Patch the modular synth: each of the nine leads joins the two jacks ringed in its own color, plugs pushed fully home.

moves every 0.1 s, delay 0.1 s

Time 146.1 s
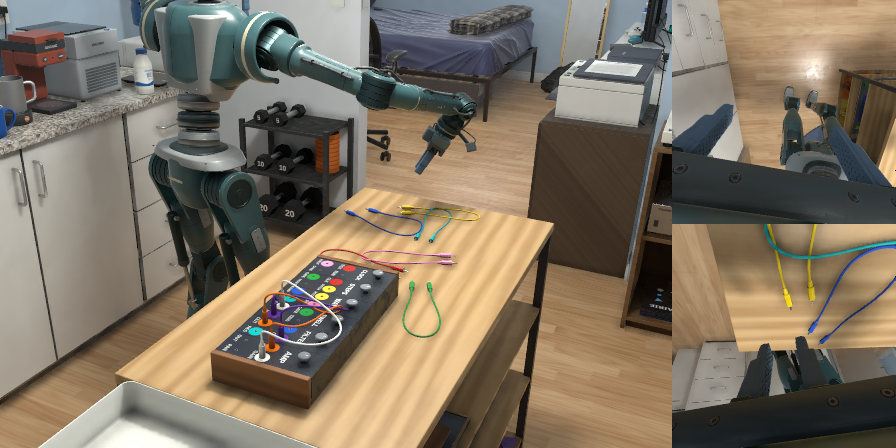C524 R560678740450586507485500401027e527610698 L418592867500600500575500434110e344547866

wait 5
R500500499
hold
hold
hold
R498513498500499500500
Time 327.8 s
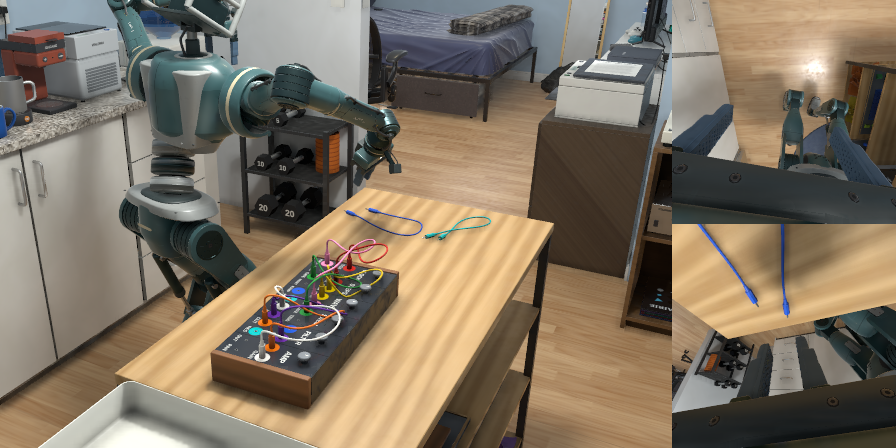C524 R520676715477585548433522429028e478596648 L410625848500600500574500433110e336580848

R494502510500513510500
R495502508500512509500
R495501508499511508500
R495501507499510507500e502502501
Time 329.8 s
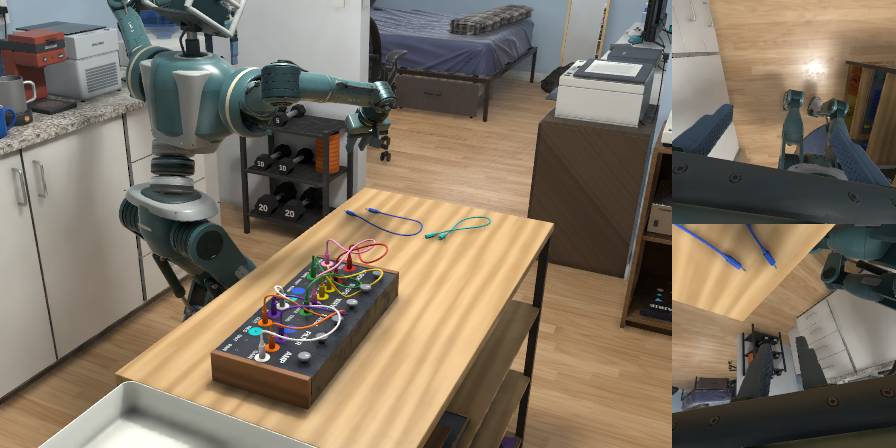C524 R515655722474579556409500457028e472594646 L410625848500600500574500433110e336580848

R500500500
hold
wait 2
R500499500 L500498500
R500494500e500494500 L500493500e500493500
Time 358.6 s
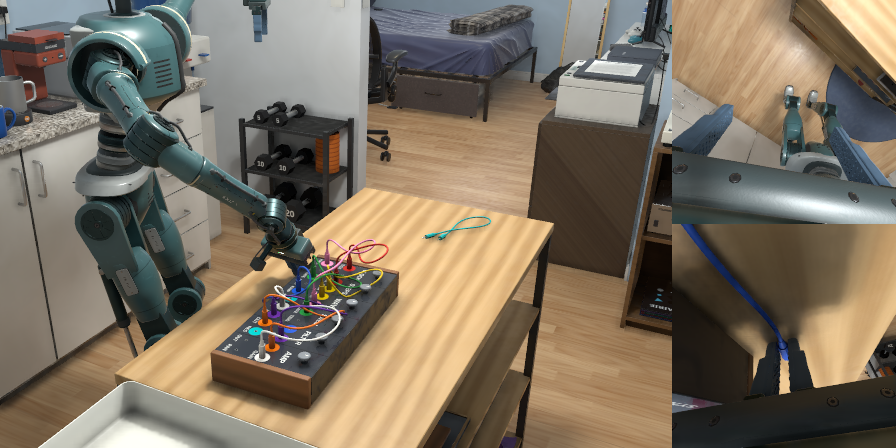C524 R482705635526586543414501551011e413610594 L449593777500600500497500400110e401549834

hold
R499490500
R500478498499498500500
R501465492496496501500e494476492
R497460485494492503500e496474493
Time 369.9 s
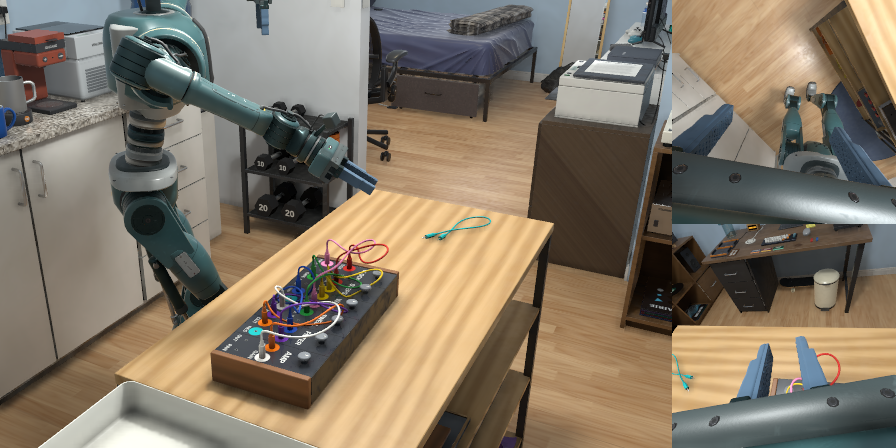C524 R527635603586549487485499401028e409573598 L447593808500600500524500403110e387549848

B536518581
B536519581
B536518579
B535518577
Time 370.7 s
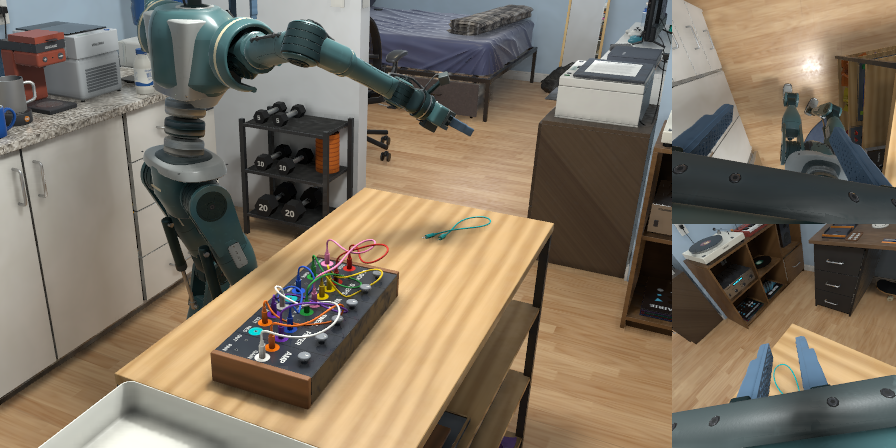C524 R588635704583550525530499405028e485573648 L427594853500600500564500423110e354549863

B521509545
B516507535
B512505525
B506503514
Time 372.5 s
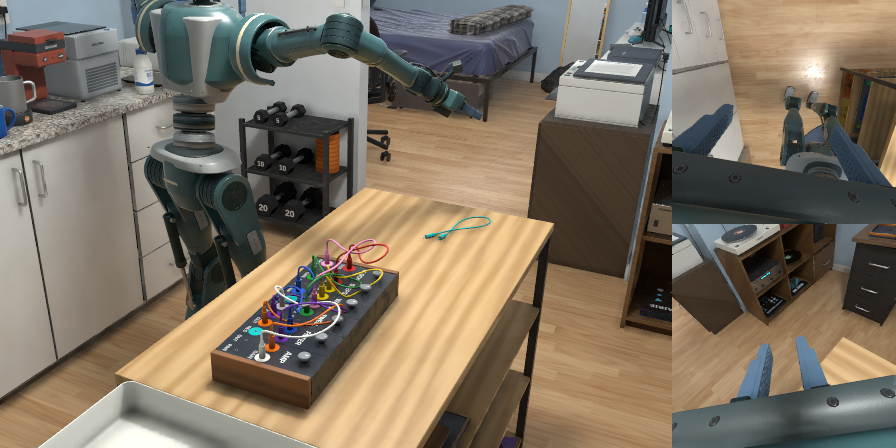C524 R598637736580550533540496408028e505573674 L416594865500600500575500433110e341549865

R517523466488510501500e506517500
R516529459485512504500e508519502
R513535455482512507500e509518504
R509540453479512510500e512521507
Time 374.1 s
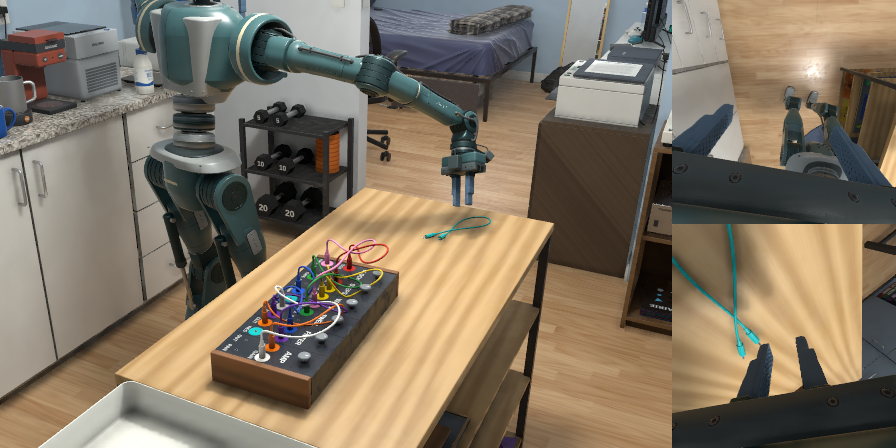C524 R583683691492584446572467439028e526601695 L416593865500600500575500433110e341549865

R486489512502494522500e507499518
R489489512503495518500e507500516
R492491510504496514500
R494493507503497510500
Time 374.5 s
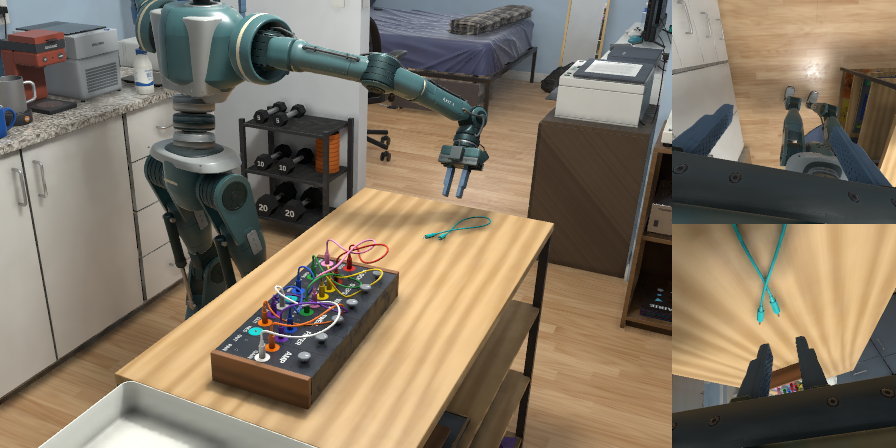C524 R577679696471580447583493444028e529601703 L416594865500600500575500433110e341548865

R497495504502498506500
hold
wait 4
R500501500
R499501500
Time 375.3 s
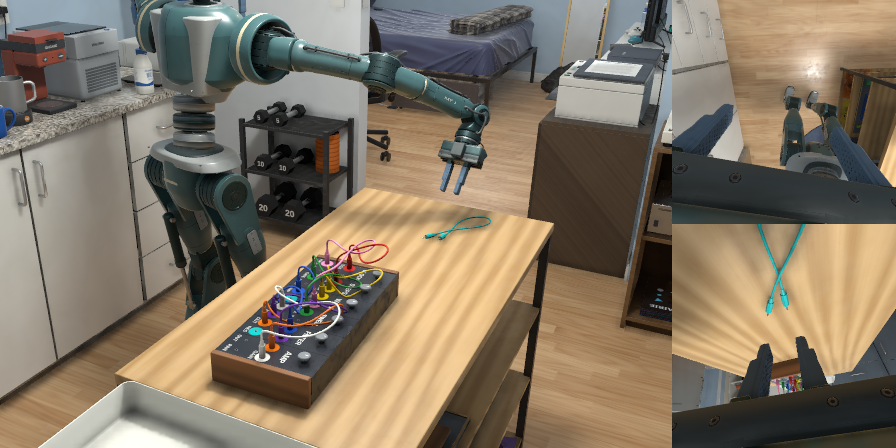C524 R576677697467579449584500446028e530601705 L416594865500600500575500433110e341548865

hold
hold
hold
R499513495500501500495
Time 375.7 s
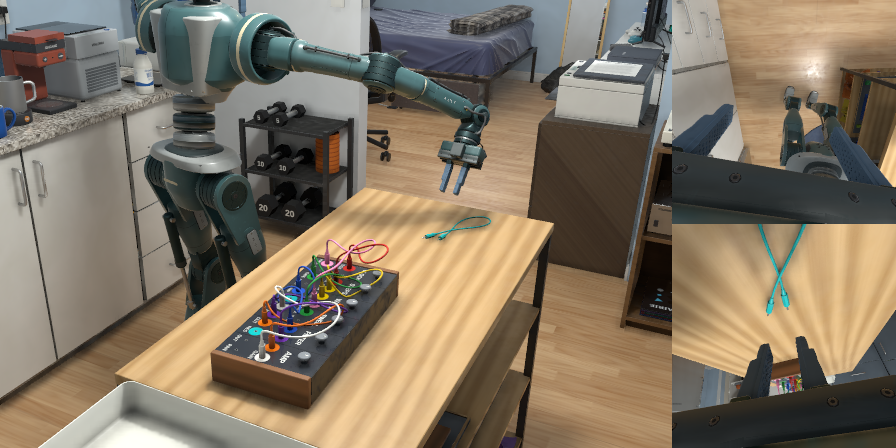C524 R576678697467579448584500446028e530601705 L416594865500600500575500433110e341548865

R498527490
R498537487
R497539486
R496537486
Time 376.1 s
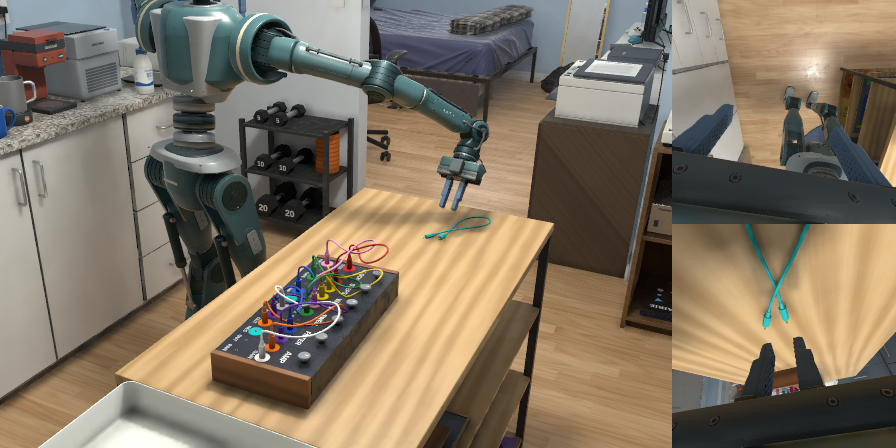C524 R575689693466579449584500445023e530606708 L416594865500600500575500433110e341548865

R495533488
R496527491500500500500
R497521494
R498515497
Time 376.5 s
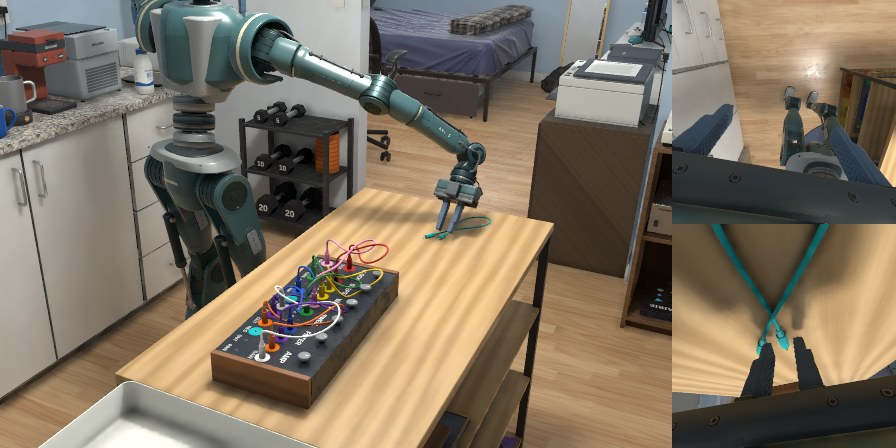C524 R573702688466579448584500445023e529617714 L416594865500600500575500433110e341548865

R498510498
R499508499
R499508499500500500478
hold
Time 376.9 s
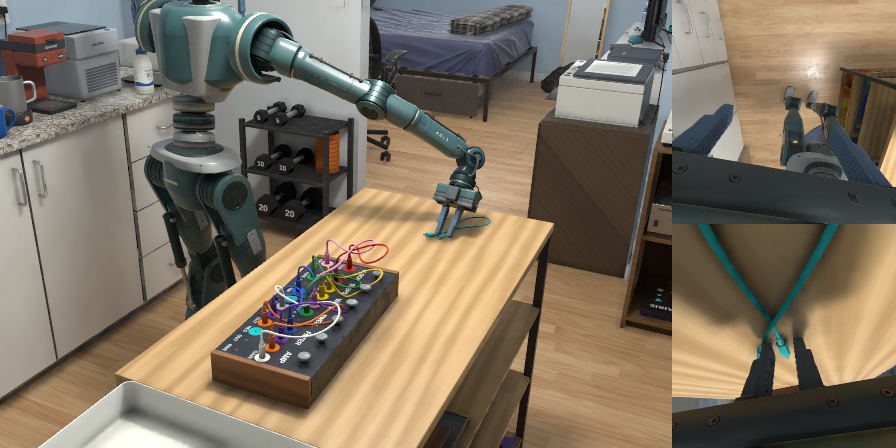C524 R573704688466579449583500445022e528622718 L415594865500600500575500433110e341548865

hold
R501508497499499499500
hold
hold
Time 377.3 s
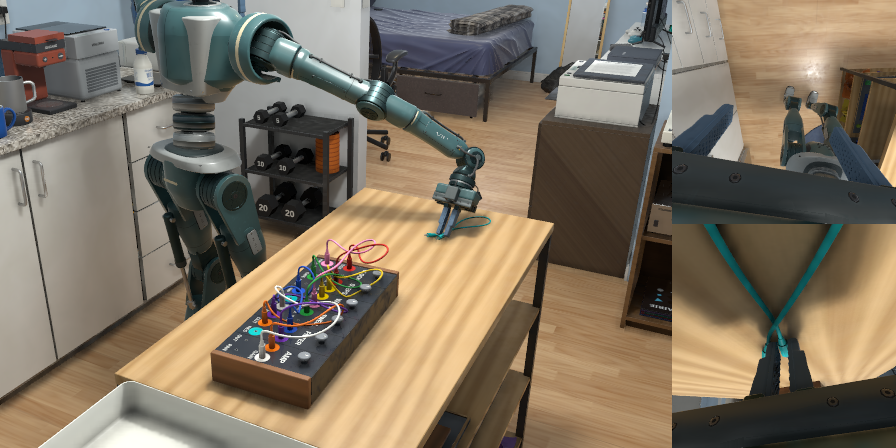C524 R573704688465578449583501445011e528622718 L415594865500600500575500433110e341549865

hold
R501494498500500499500
R500479500500501499500e507466474
R499465500503504498500
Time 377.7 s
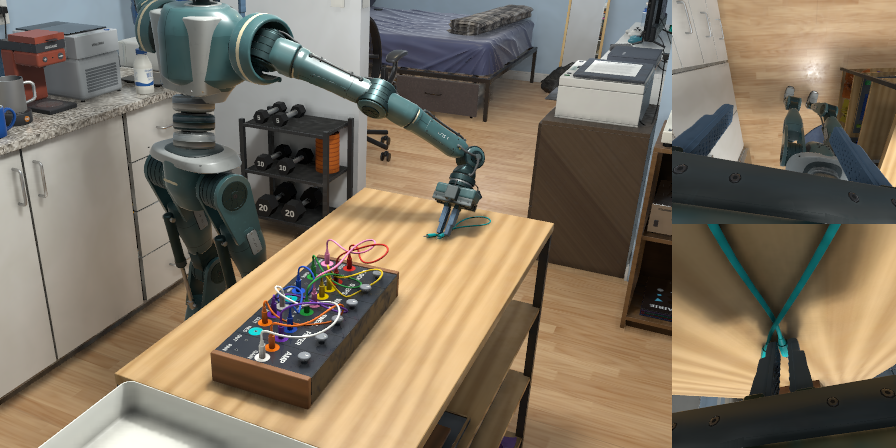C524 R573702688466579448583500445011e529620716 L416594865500600500575500433110e341549865

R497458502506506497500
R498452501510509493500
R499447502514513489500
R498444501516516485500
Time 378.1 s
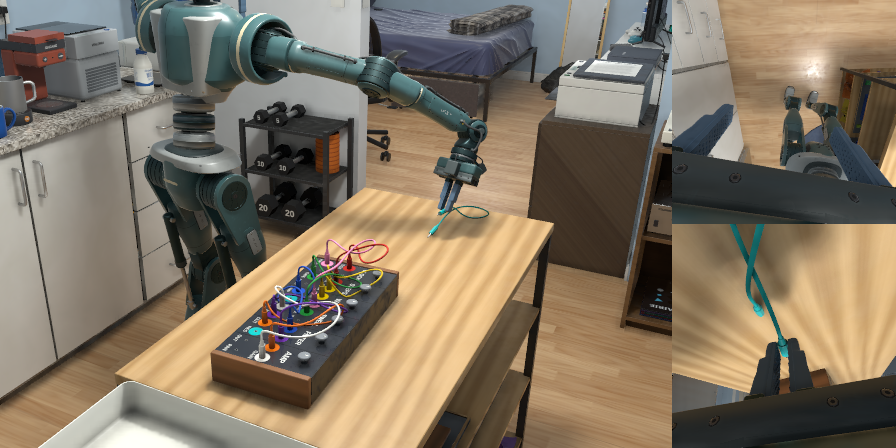C524 R572684689468586461577500436011e527602699 L416594865500600500575500433110e341549865

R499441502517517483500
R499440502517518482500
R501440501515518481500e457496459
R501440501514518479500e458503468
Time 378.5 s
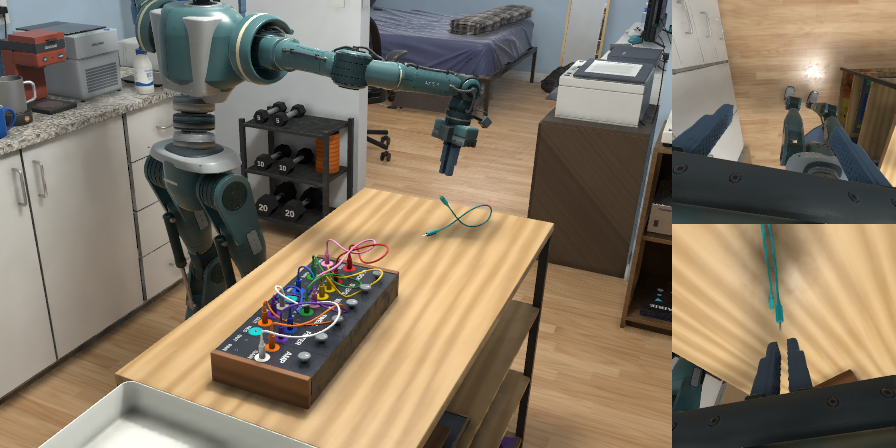C524 R572659690486599490559500419005e511592676 L416594865500600500575500433110e341548865

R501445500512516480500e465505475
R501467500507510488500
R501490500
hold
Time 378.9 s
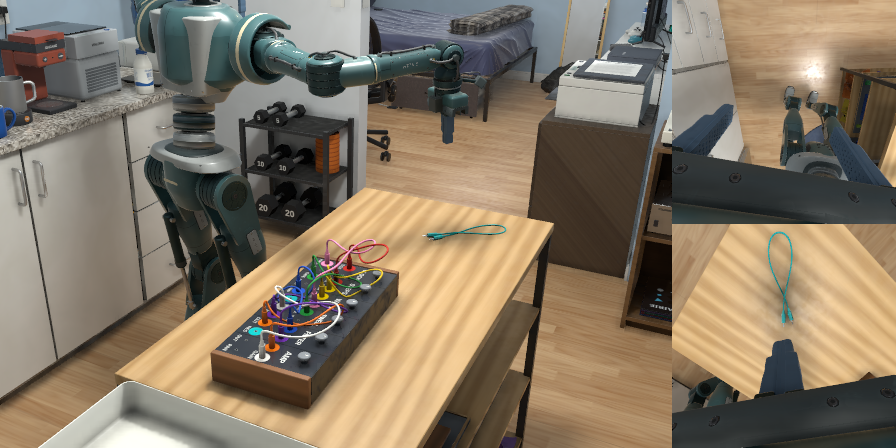C524 R572641690508600504543500410000e497594665 L416593865500600500575500433110e341548865

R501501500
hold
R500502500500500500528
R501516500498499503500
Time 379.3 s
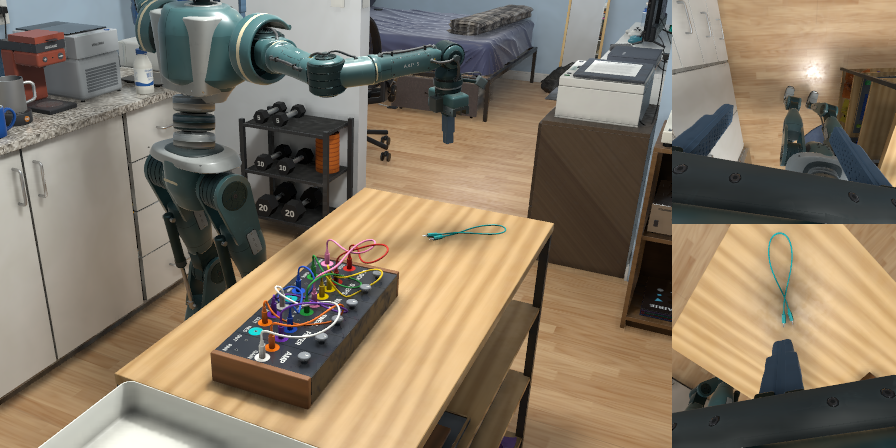C524 R572641690508600504543500410000e497594665 L416594865500600500575500433110e341549865

R502534500496499508500
R502549500495499511500
R502558499494498513500
R502561498493498514500
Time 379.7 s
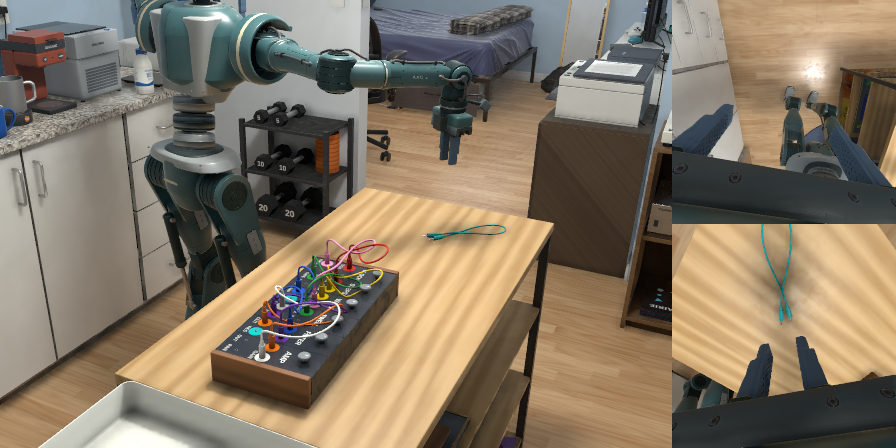C524 R573657690496600498544501410028e502593669 L416594865500600500575500433110e341549865

R503564499492498514500
R503562499492498513500
R503558499493498512500
R502547499495498510500
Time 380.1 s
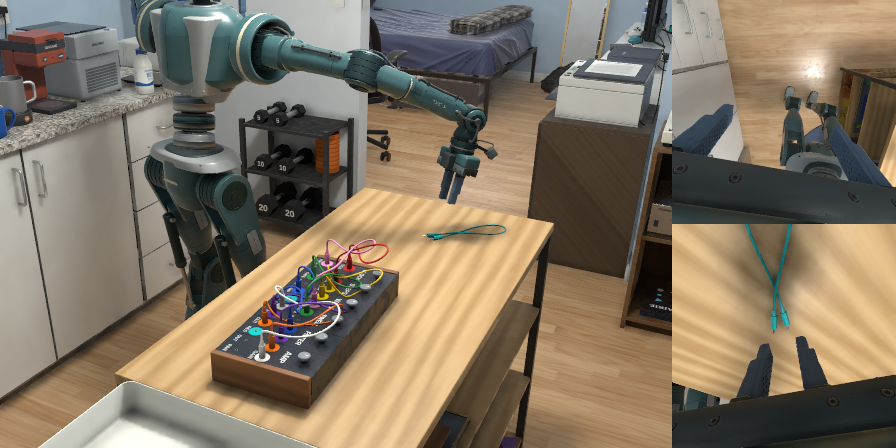C524 R574683689475596487547500412028e519595684 L416594865500600500575500433110e341549865

R502535499496499507500
R501518499497499503500
R501506500
R501500500500500500500
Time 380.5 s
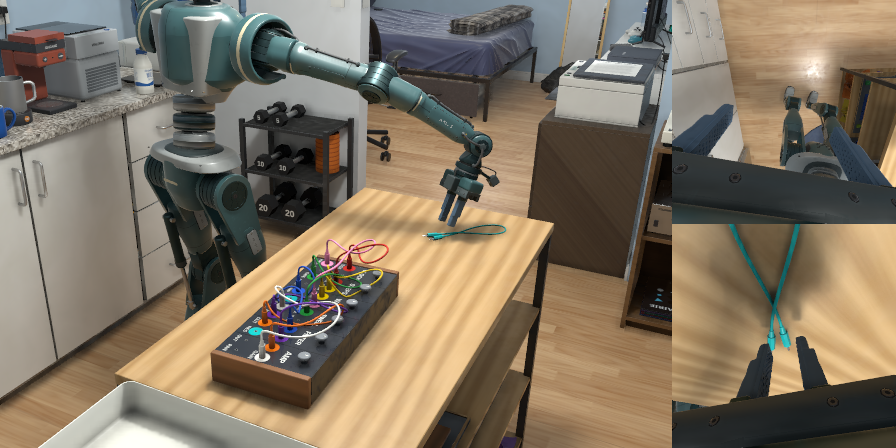C524 R574696689467593481549500413028e528606701 L416594865500600500574500433110e341549865

hold
hold
R494502496500500499485
R487505492
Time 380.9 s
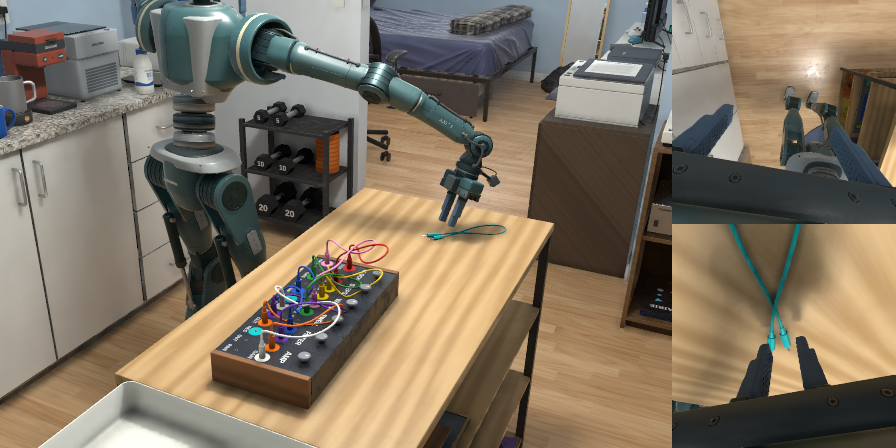C524 R574696689467593482549500413027e528607702 L416594865500600500575500433110e341549865

R482508490500499500500
R481510489
R483510490500499500500
R485510491
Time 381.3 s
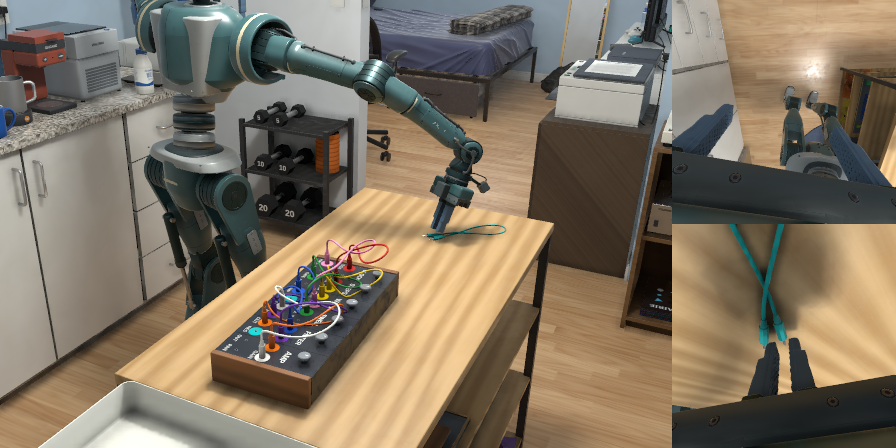C524 R567699684468593481550500413013e525604695 L416594865500600500575500433110e341549865

R489511494e499498498
R494512496
R498510499
R498508499
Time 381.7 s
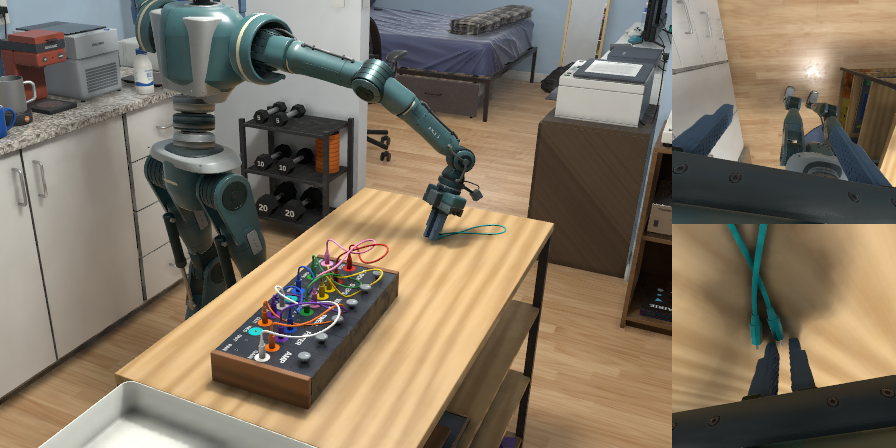C524 R563704682468593481550500414013e524603693 L416594865500600500575500433110e341549865

hold
hold
R500501500500500500487
hold
hold
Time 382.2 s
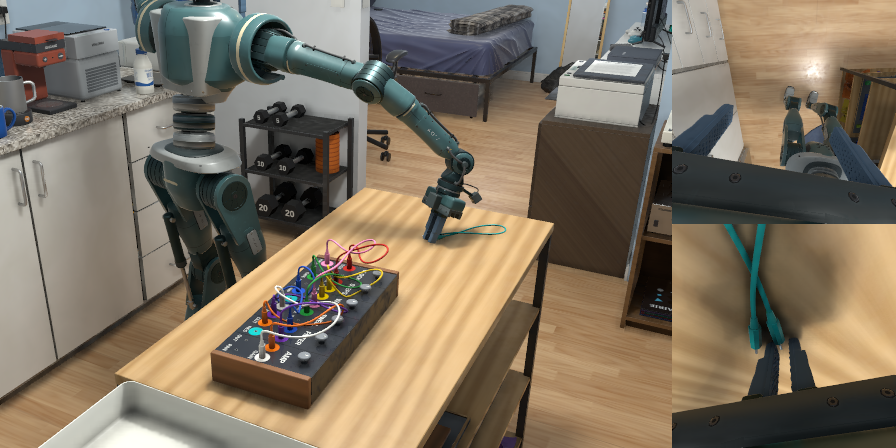C524 R563705682468593481550499414012e525604694 L416594865500600500575500433110e341549865

hold
R500501500
R500500497
R500500494
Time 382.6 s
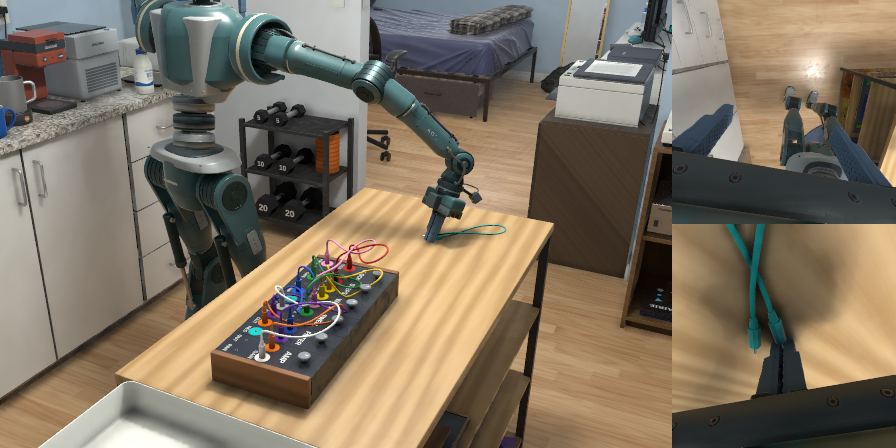C524 R563705682468593481550499414002e525604694 L416594865500600500575500433110e341549865

R501500490
R501500488
R501501490
R501501493
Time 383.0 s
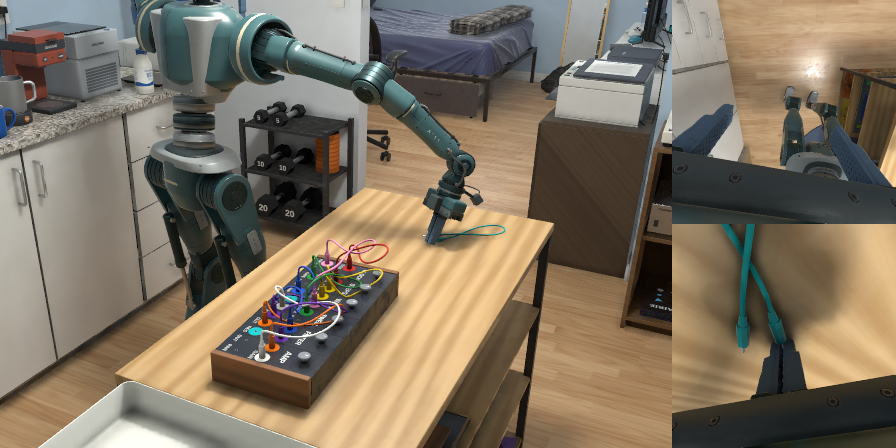C524 R563705678468593481550500414002e524605694 L416594865500600500575500433110e341549865

hold
R500502499500500500521
hold
hold
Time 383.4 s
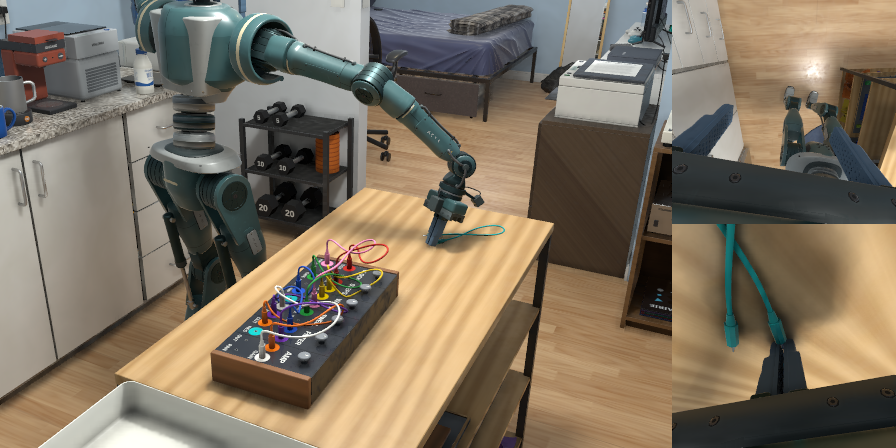C524 R563705676468593481550500413006e524606694 L416594865500600500575500433110e341549865

hold
R501500497
R504495499
R508488504
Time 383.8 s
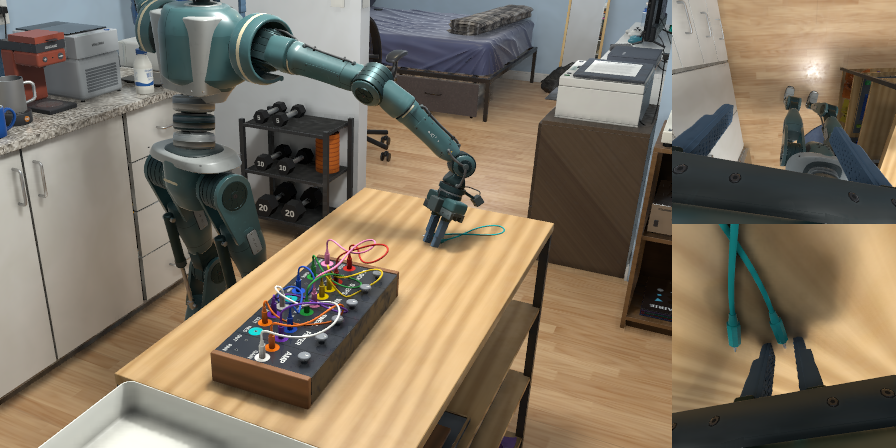C524 R563705676468593481550500414023e524605694 L416594865500600500575500433110e341549865

R516482510
R522480514500500500505
R521484513
R517489511
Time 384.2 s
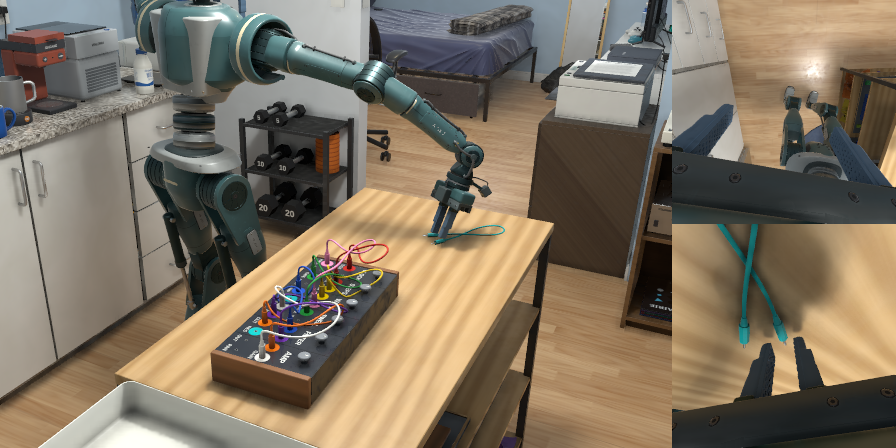C524 R569699680468593481550500413023e526605696 L416594865500600500575500433110e341549865

R510494506
hold
hold
hold
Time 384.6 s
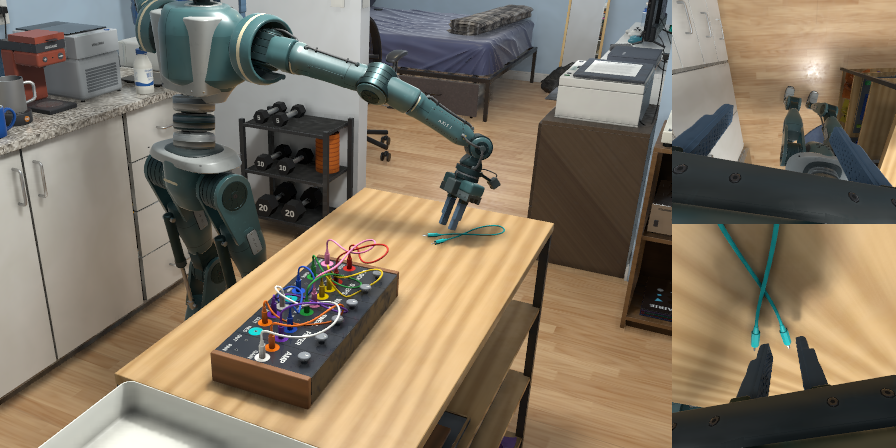C524 R574695683468593481550500414028e527606700 L416594865500600500574500433110e341549865

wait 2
R498506498500499500500
R495513496
R493517495
R493517496
